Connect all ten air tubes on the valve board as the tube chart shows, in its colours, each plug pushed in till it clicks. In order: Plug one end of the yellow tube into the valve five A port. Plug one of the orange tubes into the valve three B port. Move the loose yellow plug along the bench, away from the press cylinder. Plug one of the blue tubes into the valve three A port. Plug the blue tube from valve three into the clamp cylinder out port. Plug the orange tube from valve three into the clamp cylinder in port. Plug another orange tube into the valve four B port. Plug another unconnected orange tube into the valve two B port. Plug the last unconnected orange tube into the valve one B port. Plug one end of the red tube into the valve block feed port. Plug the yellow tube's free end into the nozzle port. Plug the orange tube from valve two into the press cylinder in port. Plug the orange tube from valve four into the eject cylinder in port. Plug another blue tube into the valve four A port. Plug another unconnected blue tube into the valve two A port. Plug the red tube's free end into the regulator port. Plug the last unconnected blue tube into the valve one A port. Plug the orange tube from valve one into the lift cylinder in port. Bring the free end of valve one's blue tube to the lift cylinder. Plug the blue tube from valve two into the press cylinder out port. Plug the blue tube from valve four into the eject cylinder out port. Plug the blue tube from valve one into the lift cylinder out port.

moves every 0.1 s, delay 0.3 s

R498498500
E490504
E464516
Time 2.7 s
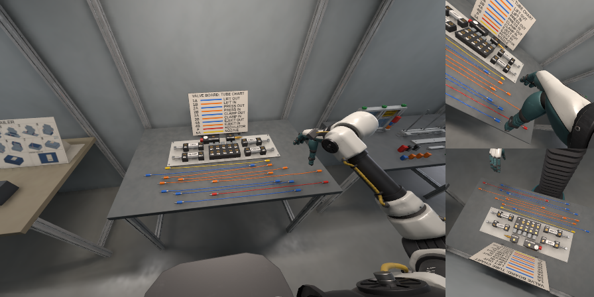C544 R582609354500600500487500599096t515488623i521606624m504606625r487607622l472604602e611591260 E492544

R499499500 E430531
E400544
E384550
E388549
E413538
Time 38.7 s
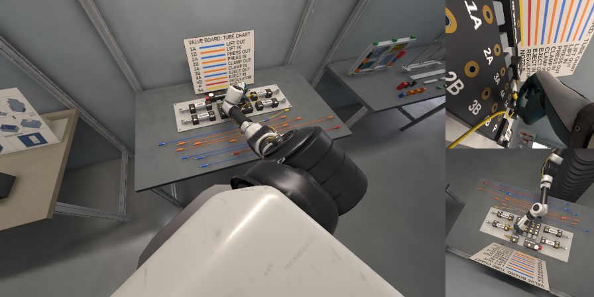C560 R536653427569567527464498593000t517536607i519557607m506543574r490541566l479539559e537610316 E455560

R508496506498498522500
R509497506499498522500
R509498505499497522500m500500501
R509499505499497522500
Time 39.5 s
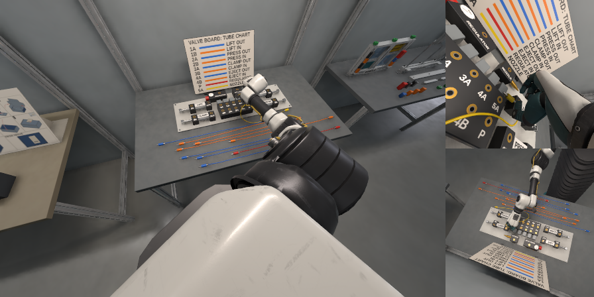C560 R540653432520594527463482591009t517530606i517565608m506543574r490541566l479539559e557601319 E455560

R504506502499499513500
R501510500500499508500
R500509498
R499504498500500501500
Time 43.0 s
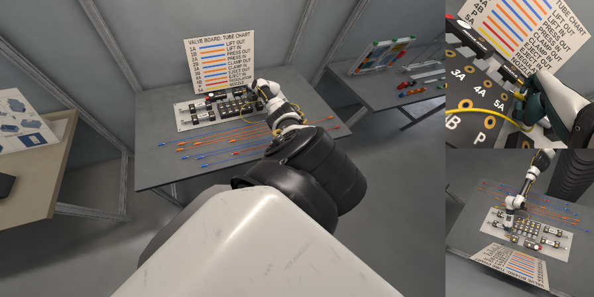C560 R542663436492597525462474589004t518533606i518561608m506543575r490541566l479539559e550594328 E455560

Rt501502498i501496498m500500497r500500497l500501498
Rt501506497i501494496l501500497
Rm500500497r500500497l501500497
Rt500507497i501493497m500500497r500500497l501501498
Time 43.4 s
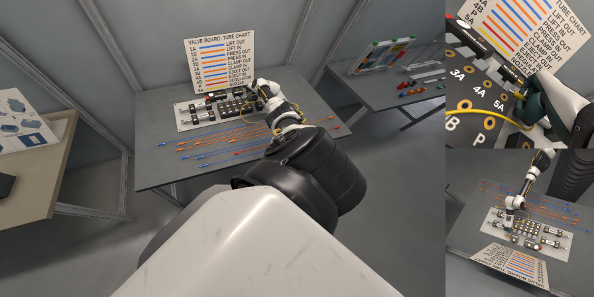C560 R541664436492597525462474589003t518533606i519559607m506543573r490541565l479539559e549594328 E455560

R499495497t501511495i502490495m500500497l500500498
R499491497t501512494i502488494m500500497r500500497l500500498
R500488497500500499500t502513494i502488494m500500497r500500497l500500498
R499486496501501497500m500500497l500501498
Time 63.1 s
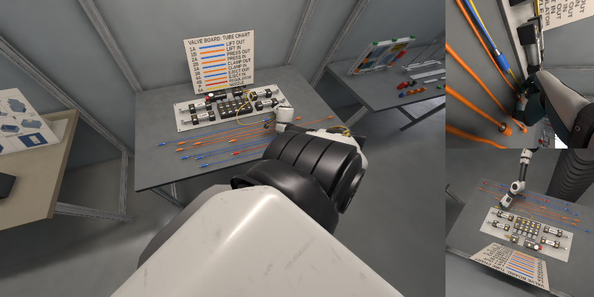C560 R590672401559579519470500595009t517530607i518564608m506544574r490540566l478539560e584593301 E455560

hold
R498499498t500504500i500495500
R497499497
Ri501495500
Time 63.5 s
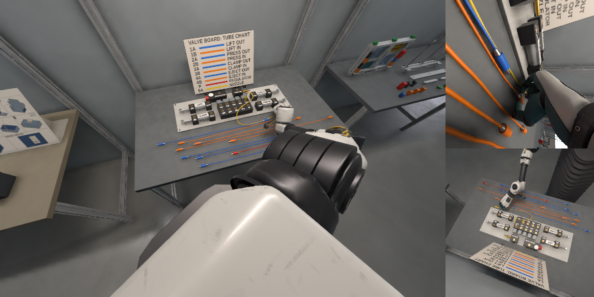C560 R590672401559579519470500595009t517530607i518564608m506544574r490540566l478539560e584593301 E455560

R498499498t501502500i501495500
Rt501502500i501495500
Rt500499499i500498499
Rt501502498i501496498m500500498r500500498l501500498
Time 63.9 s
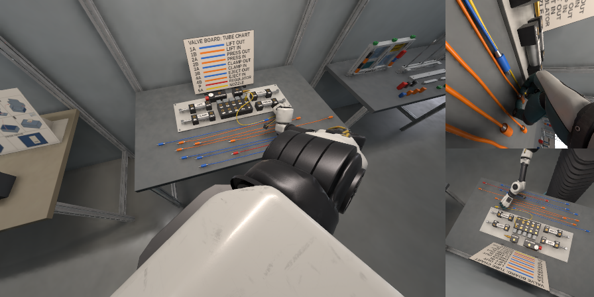C560 R589672401559579519470500595004t517533607i518561608m506544574r490540566l478539560e584593301 E455560

Rt501504497i501495497m500500497r500500497
Rm500500497l501500497
Rm500500497r500500497
Rt500503499m500500497r500500497l500500498
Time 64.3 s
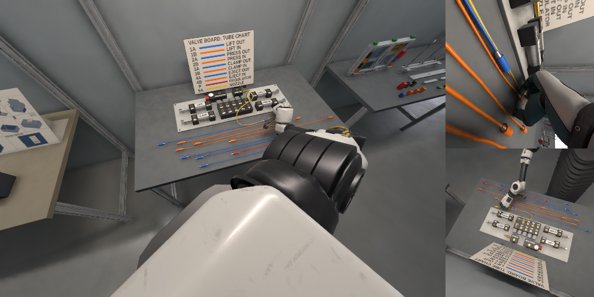C560 R589672401559579519470500595003t518533606i519559608m506544573r490540565l479539559e584593301 E455560

R499497499500499499500t500508496i501491496m500500497l500500498
R499494499500497497500t501515492i503485491m500500497r500501498l500500498
R498487500500496493500t502518490i504483489m500500497r500501497l500501498
R497479502500495489500t501514493i503486492m500500497l500501498
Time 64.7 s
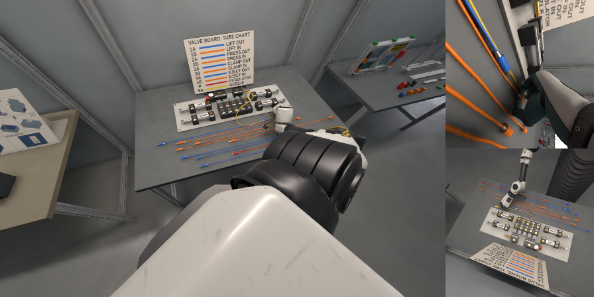C560 R589672401559579519470500595002t518534606i519558608m506544569r490540561l479539556e584593301 E455560

R496471505500493486500t501510495i502490495m500500497r500501497l500501498
R496466506499492483500m500500497l500501498
R491462508499492481500t501511494i502489494m500501498l500501498
R483461510500492480500t501510495i502490495r499501499
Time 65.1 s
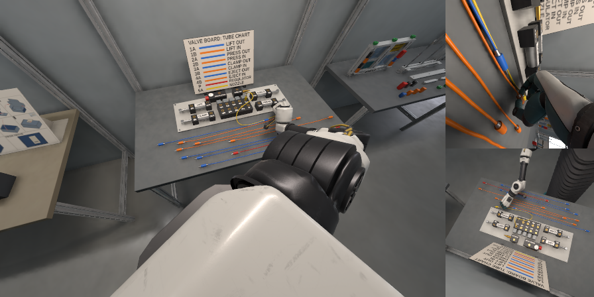C560 R589667401565573522465503593002t518534606i518558608m506544566r490541558l478540553e587588302 E455560

R471462511500492481500
R459463512500492484500
R449466511500494489500
R445470508500496495500
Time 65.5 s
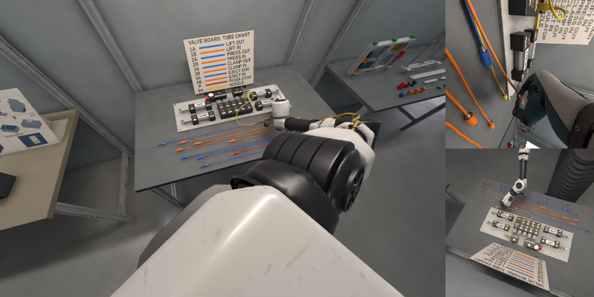C560 R585652405578555530456514589003t518533606i518558608m506545563r490542556l478542551e588583306 E455560

R442475504498498502500
R442479500497499507500
R442482496496501511500
R446486492495502515500
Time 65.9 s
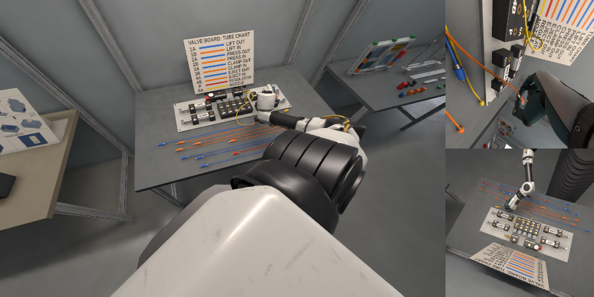C560 R567640409582545536452520585003t518534606i519558608m506545563r490543556l478542551e580593307 E455560

R451490490494503519500
R459494488494504520500
R465497488494505521500
R470498489495505521500
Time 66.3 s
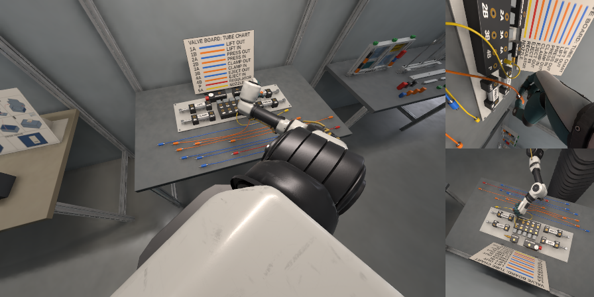C560 R545634408573560532450516585002t518534606i519558608m506545563r490543556l478542551e570601310 E455560

R474498492496505521500t501511494i502489493
R477498494497505521500t501510495i502490494r500501499
R480497497497505521500i501490494
R483497500498506521500
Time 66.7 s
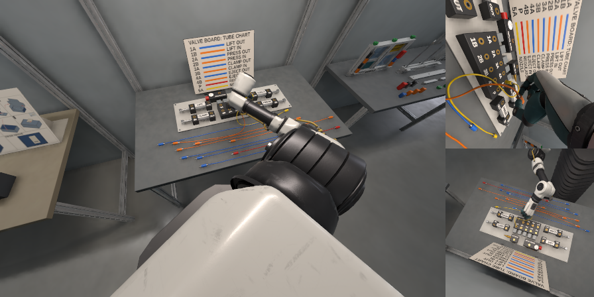C560 R531635404555580523451509587002t518534606i519558608m506545563r490543556l478542551e568600312 E455560

R486497505499506521500t501511495i500489493
R489497508500507521500t501510495i501490494
R492498509500508520500
R493499509500508520500
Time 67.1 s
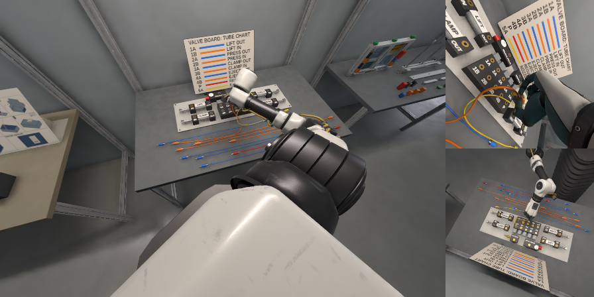C560 R523635403532593517457499590002t518534606i519558608m506545563r490543556l478542551e572595314 E455560

R494503508499508520500
R494505507498508520500
R496509505497508520500
R497512503496509519500
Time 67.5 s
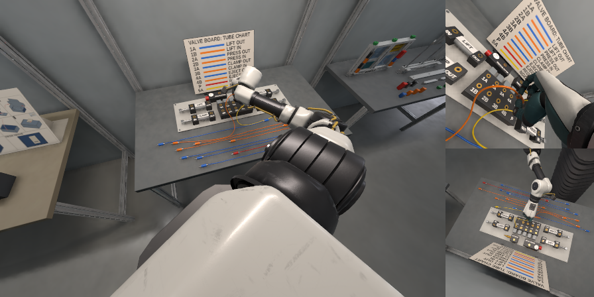C560 R519635406508599515468489594002t518534606i520558608m506545563r490543556l478542551e576589315 E455560

R499514501495509519500
R499516500495509519500
R499517500494509519500
R499518501493509518500
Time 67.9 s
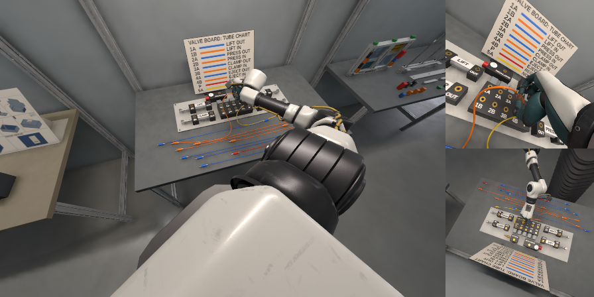C560 R516639408483598511483487598002t518534606i520558608m506545563r490543556l478542551e577589314 E455560

R499517501493509517500
R499517500494508515500
R499515500495507512500
R499512500497505509500
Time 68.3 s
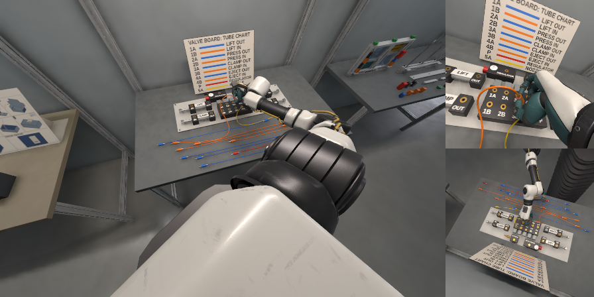C560 R515646409460592506498493600002t518534606i520558608m506545563r490543556l478542551e576592312 E455560

R499508500498504505500
hold
hold
R499498499500500500500
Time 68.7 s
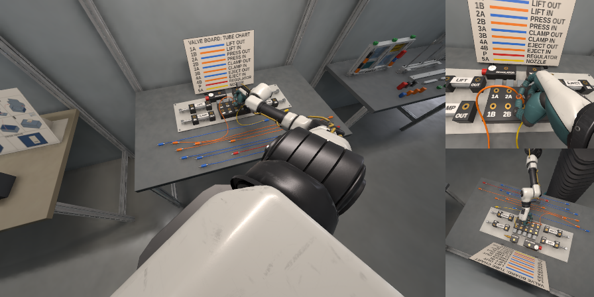C560 R515652409447585504507499600002t518534606i520558608m506545563r490543556l478542551e574596310 E455560

Rt502510495
hold
R500499499t502509496
R499501499t501508496i500492495
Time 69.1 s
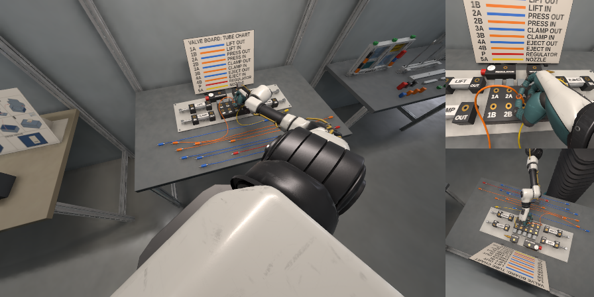C560 R515653409446584504508500600002t518534606i520558608m506545563r490543556l478542551e573597310 E455560

R499504500t501507497
R499505500i500493496
R500505499t501507497i501494497
R501503499
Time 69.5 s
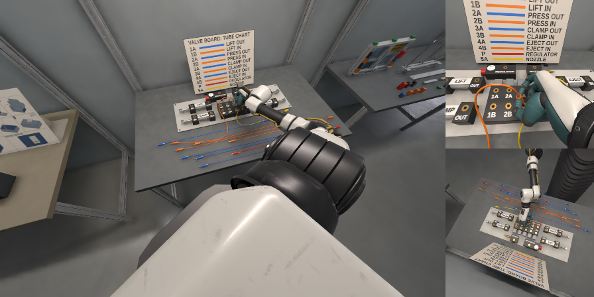C560 R515654409446584504508500600003t519533607i519558608m506545563r490543556l478542551e573598310 E455560

R503502498t500506497
R505501498
R506501498t500507497i501493496
R507502498t500508496i502492495
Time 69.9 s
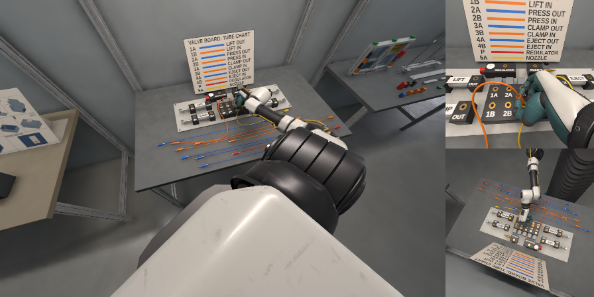C560 R515656410446584504508500600002t519534607i518558608m506545563r490543556l478542551e572599310 E455560

R508503498t500509496i502491495
R506504498t500511495i502490495
R502506498t499512494i502489494
Ri502488494
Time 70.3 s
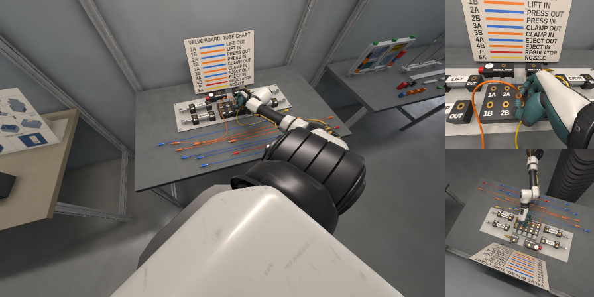C560 R517656410446584505508500600003t520533606i519558608m506545563r490543556l478542551e573597310 E455560

hold
hold
Rt499513494
hold
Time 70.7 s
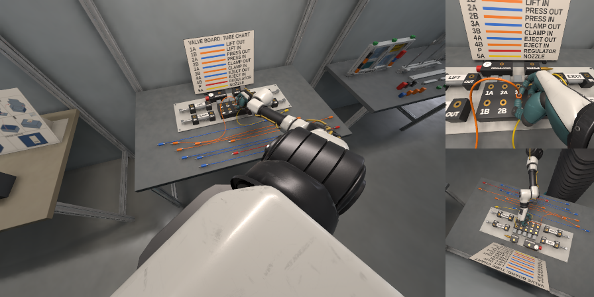C560 R518657410446584505508500600002t520534606i521557608m506545563r490543556l478542551e573598310 E455560

hold
hold
hold
hold
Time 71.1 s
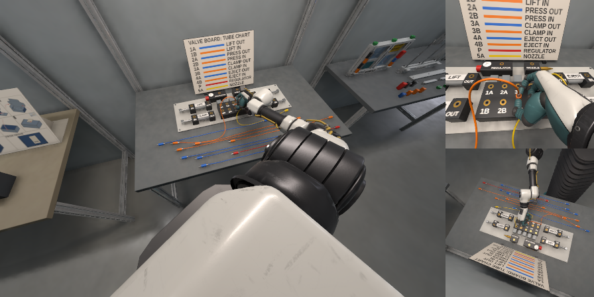C560 R518657410446584505508500600002t519534606i522557608m506545563r490543556l478542551e573598310 E455560

hold
R499503499t501518490i501483489
R499506499t501521487i501480486
R499509499
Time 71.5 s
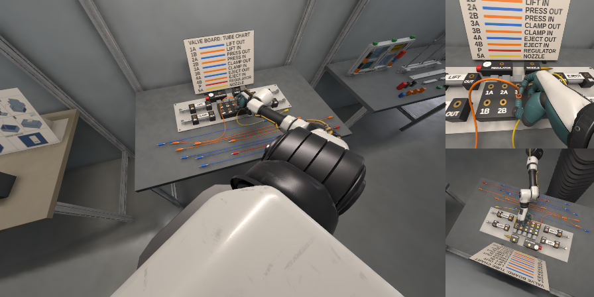C560 R518657410446584505508500600002t519534606i522557608m506545563r490543556l478542551e573598310 E455560

R500512498t501522487
R499514498
R499516498
R498515498
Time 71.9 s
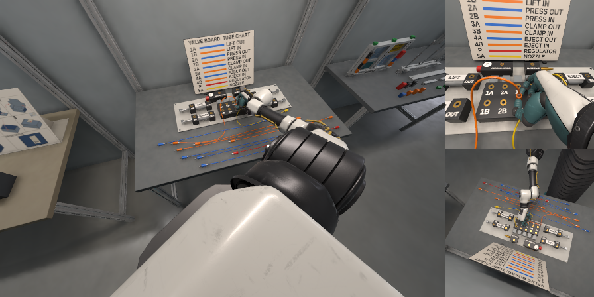C560 R518657410446584505508499600002t519533606i519558608m506545563r490543556l478542551e572599310 E455560

R499515498
R499516498
R498515498
hold
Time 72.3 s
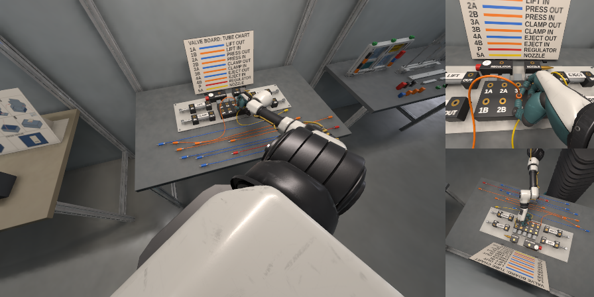C560 R518659411446584505508499600003t519533606i519558608m506545563r490543556l478542551e570600311 E455560

hold
R499504499t501520489i503482489r500500501
R500497499t500511495i501491495m500499505r500499502l501498502
R500495499t499500500i499503499m500500506r500498505l500499505
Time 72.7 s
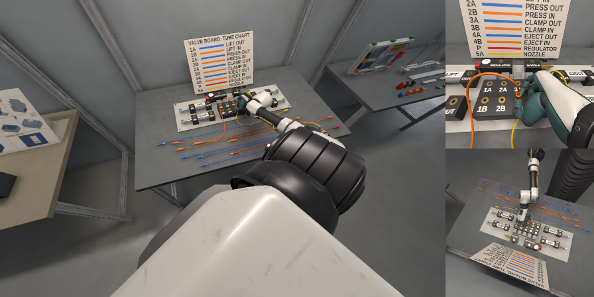C560 R518661411446584505508499600002t519533606i519558607m506545563r490543556l478542551e570601311 E455560

R500494499t499496500i499507500m500498508r500498508l500498505
R501491499501499499500t499495500i499508500m500500503
R502488499502497497500m500500502r500499505l501500502
R504485498503495493500i500502500m500500504r500500502l501500502
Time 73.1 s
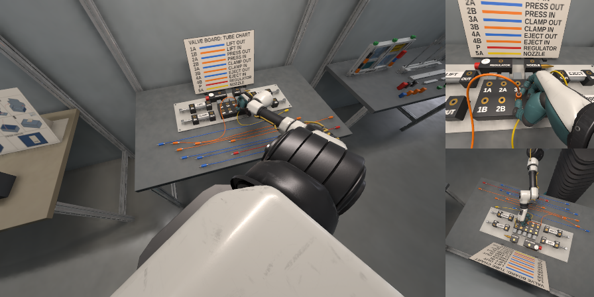C560 R519660409446584504508500600004t518532607i518560607m506544569r490541561l478540555e572599309 E455560

R505483498504494489500t500501500
R506480498505493486500t500501500i500499500r500500501l500500502
R506480498505492483500
R506480498506492482500
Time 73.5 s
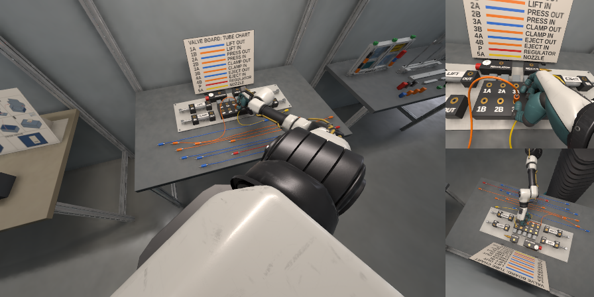C560 R521655409453588505503496600010t517529607i518565608m506543574r490541566l479539558e576595310 E455560

R505480498506491481500
R505481498506491481500
R505482498505492481500
R505483497505492481500
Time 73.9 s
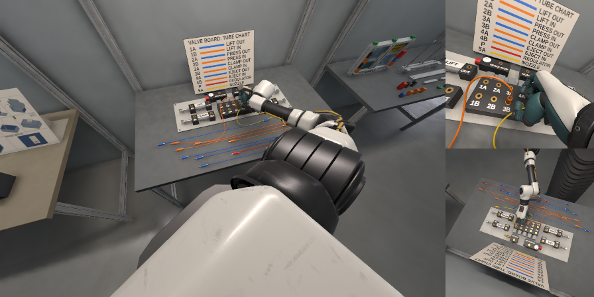C560 R524648409474596508490489599009t517529607i518564608m507543575r490540566l478539559e580588312 E455560

R505484497505492480500
R505485497504492480500
R505486497504493480500
R506487496504493480500
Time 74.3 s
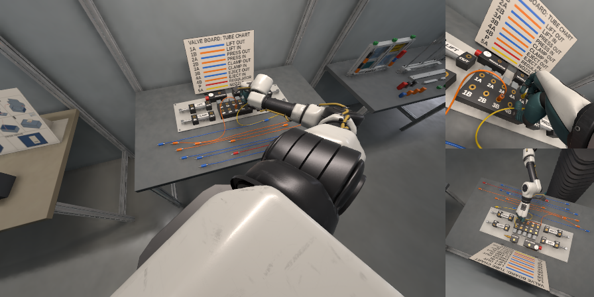C560 R527642408498599513476487596009t517529607i518564608m507543575r490540566l478539559e581583314 E455560

R508491494503494480500
R510492494503494479500
R511494493503495479500
R512496493503495479500
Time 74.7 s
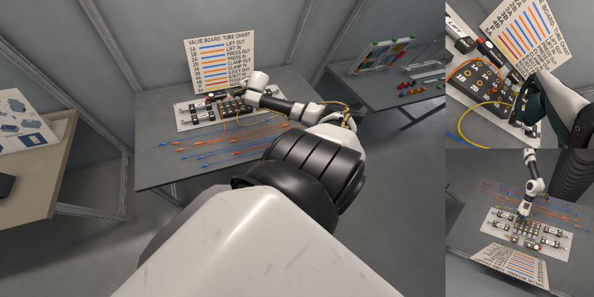C560 R531638408523595519464490593009t517529607i518564608m507543575r490540566l478539559e581584314 E455560

R513498492502496479500
R515500492502496479500
R517501491503496479500
R520503490504496479500
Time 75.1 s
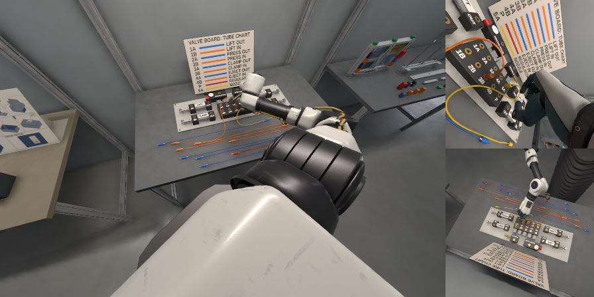C560 R537636405547585524456498590009t517529607i518564608m507543575r490540566l478539559e579589312 E455560

R524507487504497479500
R532515484505498483500
R538525482505500490500
R540536484503503501500
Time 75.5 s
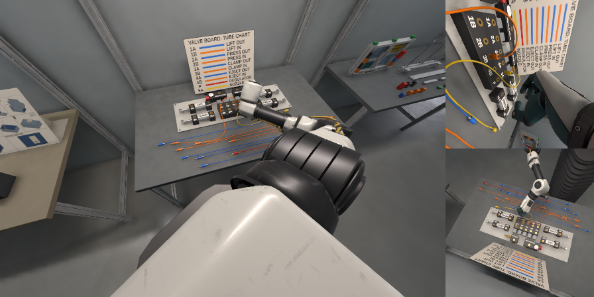C560 R545637402567567531453507588009t517529607i518564608m507543575r490540566l478539559e579594308 E455560

R535543486500505512500
R526543490498506517500
R517538493497506516500
R509529496497506513500
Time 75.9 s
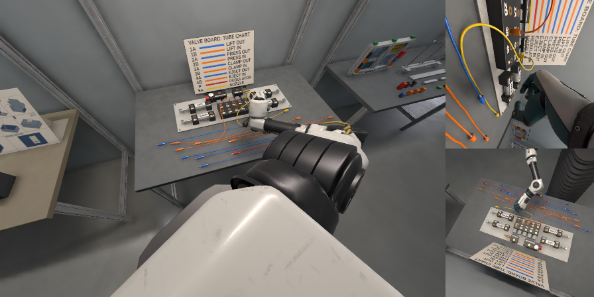C560 R560650396569565531455505589009t517529607i518564608m507543575r490540566l478539559e586589302 E455560

R504520498498504510500
R501509499
R500502499500501502500
hold
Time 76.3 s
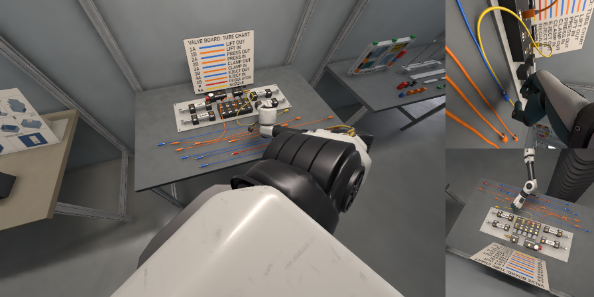C560 R565663394558578524461500592009t517529607i518564608m507543575r490540566l478539559e587591299 E455560

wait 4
R498499500
hold
hold
R499498500
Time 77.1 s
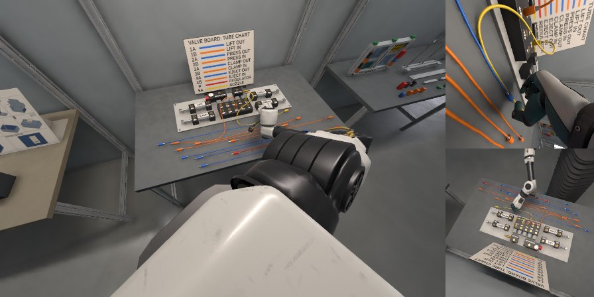C560 R565664394557579524462499593009t517529607i518564608m507543575r490540566l478539559e587591299 E455560

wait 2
R507501501496500499500
R515504502493500497500
R520506503492500496500
R518508502492500497500
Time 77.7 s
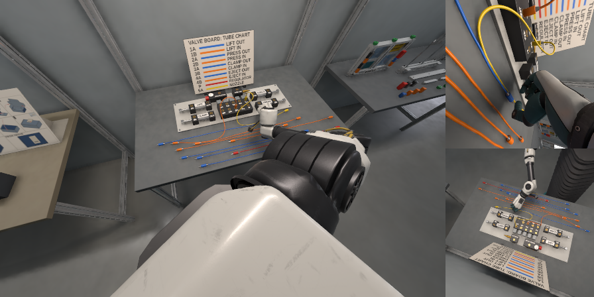C560 R565665394557579523462501593009t517529607i518564608m507543575r490540566l478539559e586591299 E455560

R512509501495500498500
R504509500
R500506499
R498502500
